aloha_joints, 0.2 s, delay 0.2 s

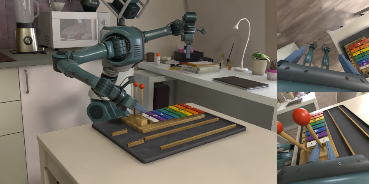R joints 101 134 -111 99 138 -70 -88, 223 -526 943, 63 54 -55, 63 -77 -3, 21. L joints 105 14 -80 90 -75 103 -100, 417 2 1113, 0 0 -100, 0 -100 0, 110. Torso joints 391. Base. Camera 369 -1697 1334, -13 96 -26, 99 14 2
[1.830, 0.243, -1.395, 1.578, -1.311, 1.801, -1.754, 1.00, 1.760, 2.335, -1.934, 1.730, 2.417, -1.214, -1.535, 0.20, 0.391, 0.000, 0.000, 0.000]

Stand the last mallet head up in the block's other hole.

[1.830, 0.243, -1.395, 1.578, -1.311, 1.801, -1.754, 1.00, 1.752, 2.366, -1.917, 1.780, 2.388, -1.181, -1.547, 0.00, 0.391, 0.000, 0.000, 0.000]
